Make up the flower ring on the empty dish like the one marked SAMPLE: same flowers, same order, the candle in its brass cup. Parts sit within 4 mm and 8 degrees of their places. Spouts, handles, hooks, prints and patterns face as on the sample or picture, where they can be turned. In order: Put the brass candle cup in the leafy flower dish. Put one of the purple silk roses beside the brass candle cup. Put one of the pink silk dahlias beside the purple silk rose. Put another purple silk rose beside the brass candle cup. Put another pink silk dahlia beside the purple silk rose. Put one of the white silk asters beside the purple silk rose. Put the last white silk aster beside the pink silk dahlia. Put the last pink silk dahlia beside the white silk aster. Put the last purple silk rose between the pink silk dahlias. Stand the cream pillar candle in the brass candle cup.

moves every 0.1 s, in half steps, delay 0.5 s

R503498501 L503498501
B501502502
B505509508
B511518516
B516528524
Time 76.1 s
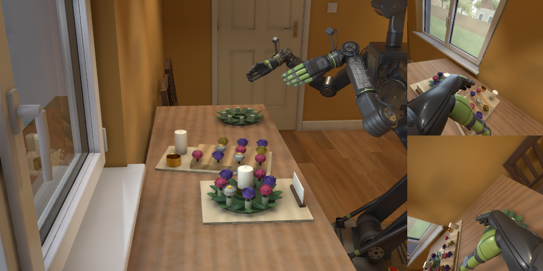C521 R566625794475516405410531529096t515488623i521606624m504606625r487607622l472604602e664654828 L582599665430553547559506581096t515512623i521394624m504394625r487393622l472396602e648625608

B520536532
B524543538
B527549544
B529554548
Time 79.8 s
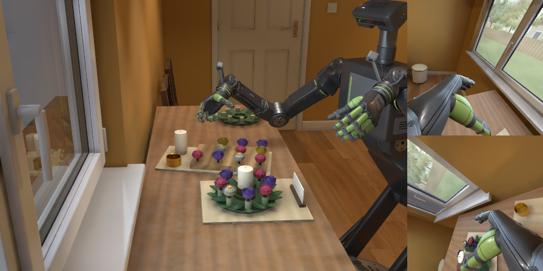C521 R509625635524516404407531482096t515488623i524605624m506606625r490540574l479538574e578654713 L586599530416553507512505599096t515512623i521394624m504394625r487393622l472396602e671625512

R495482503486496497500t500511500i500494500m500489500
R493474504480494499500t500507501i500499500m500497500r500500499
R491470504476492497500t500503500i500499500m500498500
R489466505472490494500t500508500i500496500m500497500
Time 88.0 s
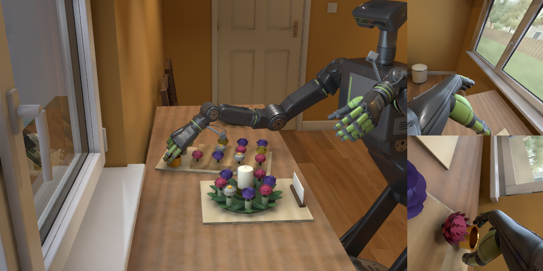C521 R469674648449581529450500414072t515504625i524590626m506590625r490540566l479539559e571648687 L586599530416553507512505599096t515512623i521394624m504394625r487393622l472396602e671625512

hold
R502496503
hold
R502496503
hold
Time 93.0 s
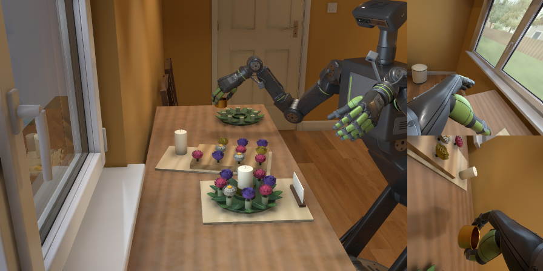C521 R521645749465581547419499442052t515514624i524581626m506581625r490543556l478542551e606659741 L586599531416553507512506599096t515512623i521394624m504394625r487393622l472396602e671625512

R544540581502512499500
R536550565502510499500
R523558542502508499500
R514558524
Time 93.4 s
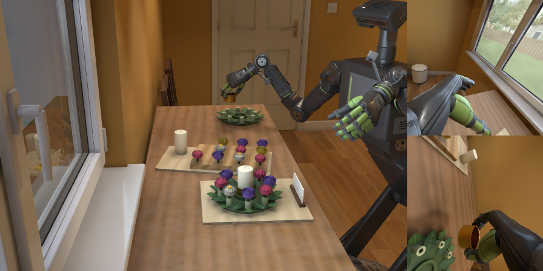C521 R532646770469581550414499449052t515514624i524581626m506581625r490543556l478542551e613660743 L586599531416553507512506599096t515512623i521394624m504394625r487393622l472396602e671625513

R507546510500502500500
R505532504500502500500
R502516499
hold
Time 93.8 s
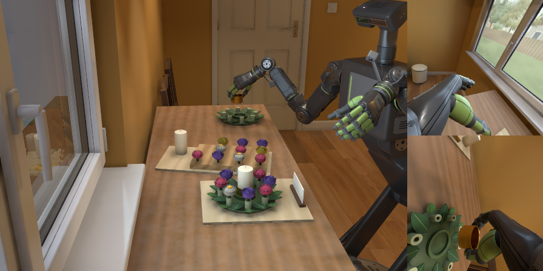C521 R540656787474581552410499456052t515514624i524581626m506580625r490543556l478542551e620663742 L586599531416553507512506599096t515512623i521394624m504394625r487393622l472396602e671625513

hold
hold
hold
hold
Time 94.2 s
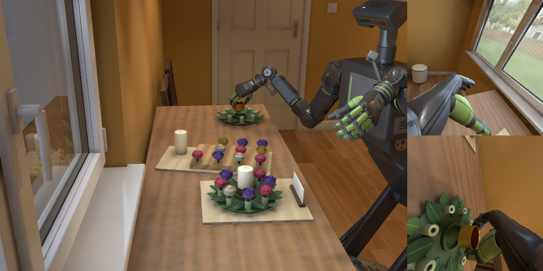C521 R542665789475581553410500457052t515514624i524581626m506580625r490543556l478542551e623666739 L586599531416553507512506599096t515512623i521394624m504394625r487393622l472396602e671625513

R501496497
hold
hold
R499498498
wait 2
R506504498
R510514501501500502500
R510518501
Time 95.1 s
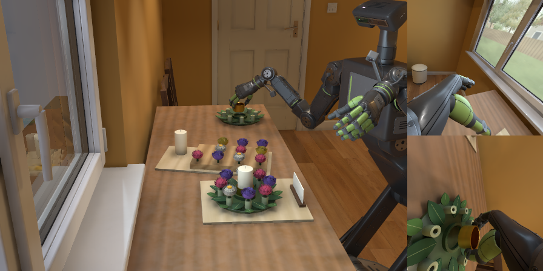C521 R542666789475581553410500457052t515514624i524581626m506580625r490543556l478542551e623666739 L586599531416553507512506599096t515512623i521394624m504394625r487393622l472396602e671625513

R507512500499500503500
R504510499
R503512498
R502514499
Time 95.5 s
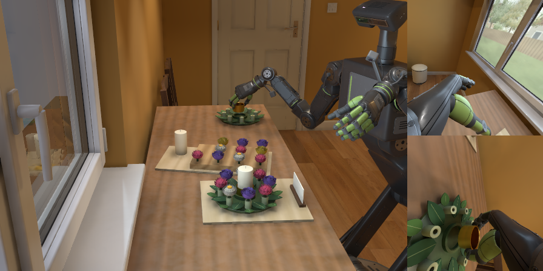C521 R542667789475581553410500457052t515514624i524581626m506580625r490543556l478542551e624667738 L586599531416553507512506599096t515512623i521394624m504394625r487393622l472396602e671625513

R502514499
R500510500
R499508498
R501504497
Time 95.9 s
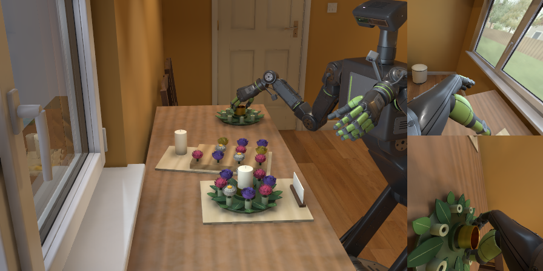C521 R543670789474581553410498457052t515514624i524581626m506580625r490543556l478542551e625669736 L586599531416553507512506599096t515512623i521394624m504394625r487393622l472396602e671625513

hold
hold
Rt501513498i500494499m499493498
R500498500t500505500i500498500m500497500
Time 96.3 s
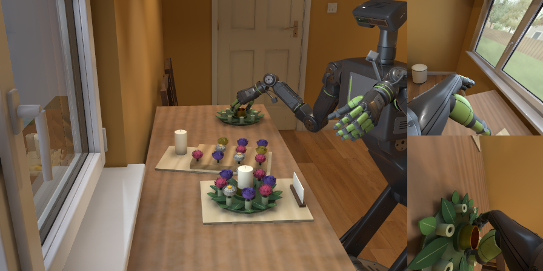C521 R543673789474581553410498457052t515514624i524581626m506580625r490543556l478542551e626669735 L586599531416553507512506599096t515512623i521394624m504394625r487393622l472396602e671625513

Rt500499500i500501500m500501500e493502497
Rt500497500i500503500m500503500
Rt500496500i500505500m500505500
Rt500492500i500508500m500508500r500498504l501498503
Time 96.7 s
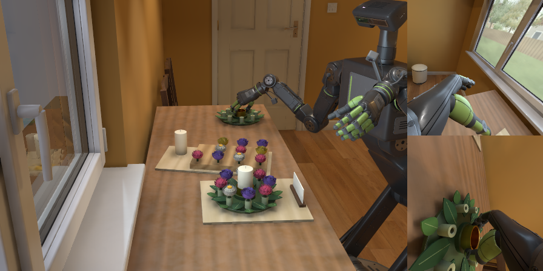C521 R543674789474581553410498457052t515514624i524581626m506580625r490543556l478542551e626670735 L586599531416553507512506599096t515512623i521394624m504394625r487393622l472396602e671625513

Rt500494500i500505500m500505500r500499503l500499503
Rr500498507l501497504
Rr500500504l501499505
R500490500r500500504l500500503
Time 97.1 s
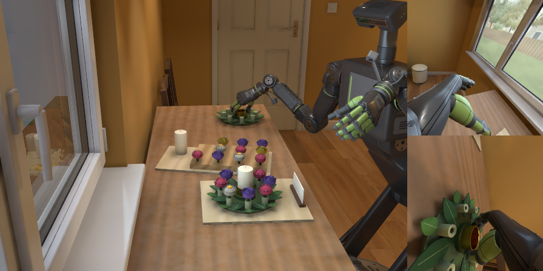C521 R543674789474581553410498457058t515511624i524584626m506583625r490543556l478542551e625670734 L586599531416553507512506599096t515512623i521394624m504394625r487393622l472396602e671625512

R502480499r500500502l500500503
R502468499r500500502
R501462497l501499502
R502458484500494500500r500499501
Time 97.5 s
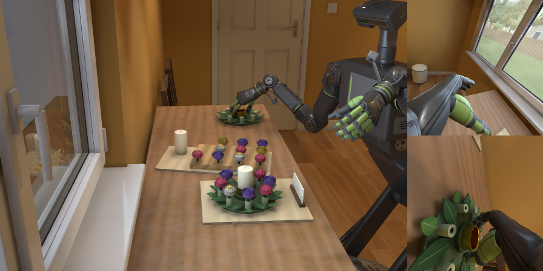C521 R543674789474581553410498457069t515505624i524589626m506588625r490541562l479539555e625670734 L586599531416553507512506599096t515512623i521394624m504394625r487393622l472396602e671625512

R505458468500484500500r500499501
R510466450500474500500r500499501l500500501
R510474436500468500500
R513480425500466500500e507506493
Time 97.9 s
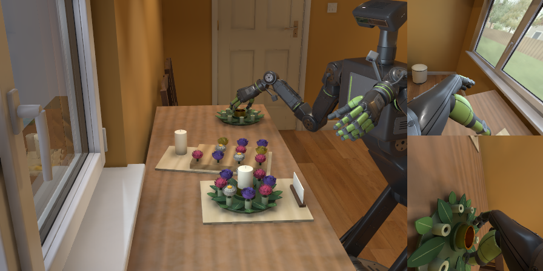C521 R543668789474581553410498457069t515505624i524589626m506588625r490541564l478539558e624668737 L586599531416553507512506599096t515512623i521394624m504394625r487393622l472396602e671625512

R513486417500462500500e506508491
R512490416500460500500e509508492
R512492416499460498500e509506492
R514494416499460498500e510504493
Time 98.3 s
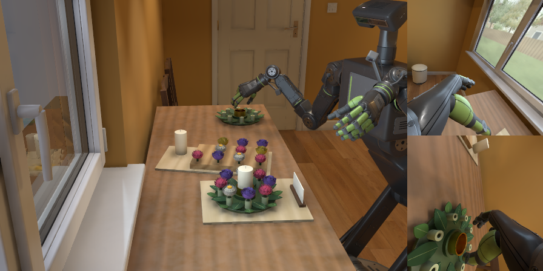C521 R545661779465580548418498443069t515505624i524589626m506588625r490540566l479539560e626667738 L586599531416553507512506599096t515512623i521394624m504394625r487393622l472396602e671625512

R513496415500460500500e524498508
R512498416498460501500e528494513
R511496419497460499500
R511496419499460498500e518490517
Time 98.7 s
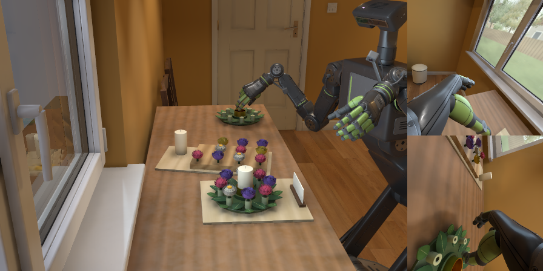C521 R547659761453580537437499422069t515505624i524589626m506588625r490540566l479539560e628669736 L586599531416553507512506599096t515512623i521394624m504394625r487393622l472396602e671625512

R512498416500460500500e518488520
R512498416498460501500
R510496417498460501500
R510496417500460500500
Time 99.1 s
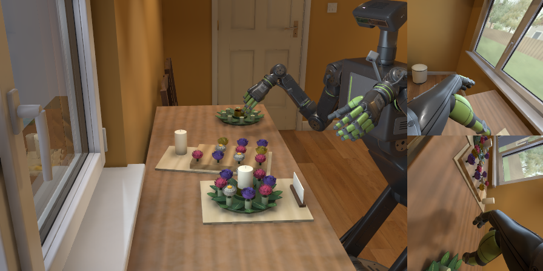C521 R549658742444580521463499407069t515505624i524589626m506588625r490540566l479539560e632668738 L586599531416553507512506599096t515512623i521394624m504394625r487393622l472396602e671625512

R511496419500460500500e485490510
R511496419499460498500e488478525
R510496417499462498500e479478523
R510498417498462501500
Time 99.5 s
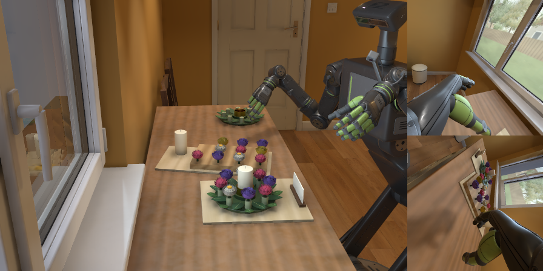C521 R551658724440580505492499400069t515505624i524589626m506588625r490540566l479539560e633667740 L586599531416553507512506599096t515512623i521394624m504394625r487393622l472396602e671625512

R508496418498460501500
R508496418500460500500
R509496420500460500500
R510496424498462501500
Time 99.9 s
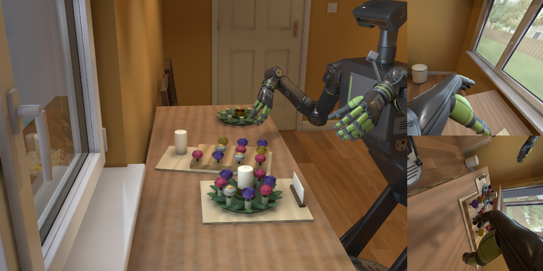C521 R554657705442581488521500402069t515505624i524589626m506588625r490540566l479539560e629663744 L586599531416553507512506599096t515512623i521394624m504394625r487393622l472396602e671625513

R507496431497466499500
R505496439499472498500
R506498451500476500500
R505498463498482501500
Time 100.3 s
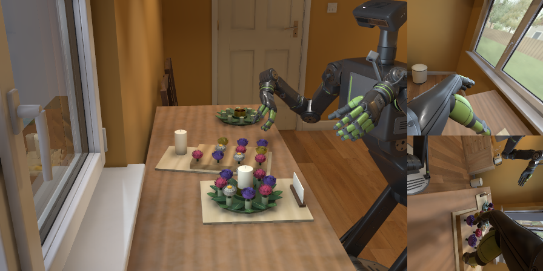C521 R556657686448580472548500412069t515505624i524589626m506588625r490540566l479539560e619661745 L586599531416553507512506599096t515512623i521394624m504394625r487393622l472396602e671625513

R504498473498486501500
R502496484
hold
hold
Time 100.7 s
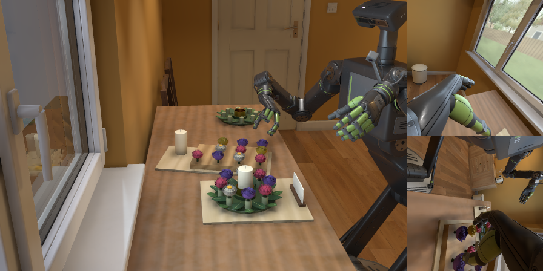C521 R557656673455581461566500425069t515505624i524589626m506588625r490540566l479539560e609659742 L586599531416553507512506599096t515512623i521394624m504394625r487393622l472396602e671625513

hold
R503500501
R499506503t500505500i500492500m500495500
R496522508500498500500
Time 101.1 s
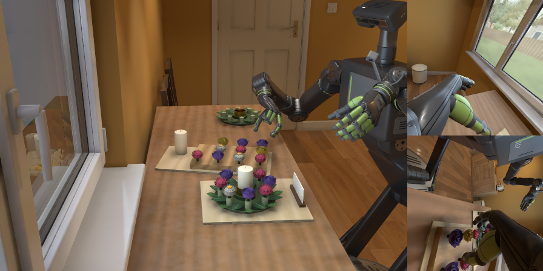C521 R558656669458580458571500429069t515505624i524589626m506588625r490540566l479539560e606659741 L586599531416553507512505599096t515512623i521394624m504394625r487393622l472396602e671625513

R493536512i500497500m500495500
R497544509t499504500i500498500m500496500e527520494
R499544506t500501500m500499500
R501534502t500506500i500495500m500497500r500500499l500500499
R501522502500500500500t500501500i500499500m500499500r500500501l501500500
